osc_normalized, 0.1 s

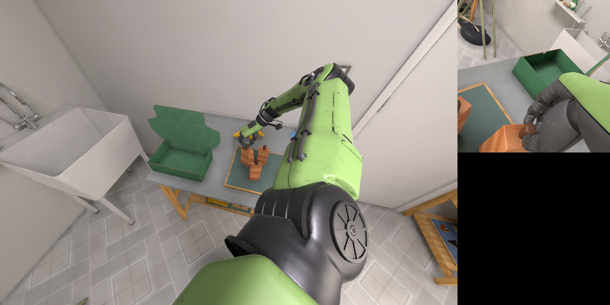R 390 -534 165, 0 0 -100, 63 77 0, 8, tips 15 34 124, 24 60 125, 6 55 125, -10 42 56. Base. Head -49 49. Camera 102 -60 731, 43 -49 -75, -75 -66 0

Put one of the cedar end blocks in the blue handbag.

[-0.002, -0.001, 0.075, 0.000, 0.000, 0.000, 1.00, 0.000, 0.000, 0.000, 0.000, 0.000, 0.000, 0.000, 0.000, 0.000, 0.000, 0.000, 0.000, 0.000, 0.000, 0.000, 0.000, 0.000]
